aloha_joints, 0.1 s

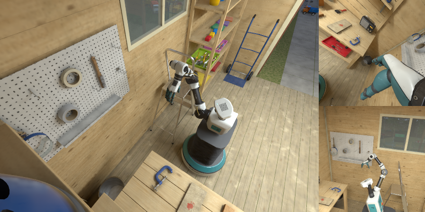R joints 44 146 69 -34 100 168, 300 -371 401, -6 0 -100, 100 0 -6, 96, tips 15 -12 123, 21 106 124, 4 106 125, -13 107 122, -28 104 102. Torso joints 110. Camera 1028 -18 1239, -53 -36 -77, -57 82 0
[0.769, 2.549, 1.203, -0.596, 1.742, 2.938, 1.00, 0.015, -0.012, 0.123, 0.021, 0.106, 0.124, 0.004, 0.106, 0.125, -0.013, 0.107, 0.122, -0.028, 0.104, 0.102, 0.110]

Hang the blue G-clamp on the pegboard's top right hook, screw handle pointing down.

[0.767, 2.551, 1.198, -0.595, 1.743, 2.935, 1.00, 0.015, -0.012, 0.123, 0.021, 0.106, 0.124, 0.004, 0.106, 0.125, -0.013, 0.107, 0.122, -0.028, 0.104, 0.102, 0.087]
